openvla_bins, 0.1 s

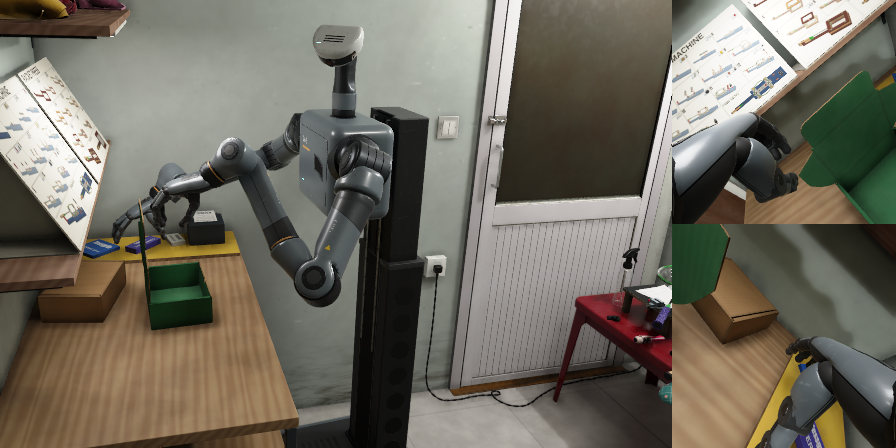R -610 46 1932, -8 94 33, -93 5 -37, 96, tips 17 -24 116, 30 118 117, 6 119 118, -19 119 114. L -385 -9 1468, -29 91 31, 95 22 24, 29, tips 17 -26 123, 26 -70 124, 6 -72 124, -15 -70 121. Base. Camera 807, 4 -94 -34

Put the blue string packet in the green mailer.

117 128 133 127 140 133 255 128 128 128 128 128 128 128 128 128 128 128 128 128 127 127 126 126 129 74 128 133 129 128 127 128 128 128 128 128 128 128 128 128 128
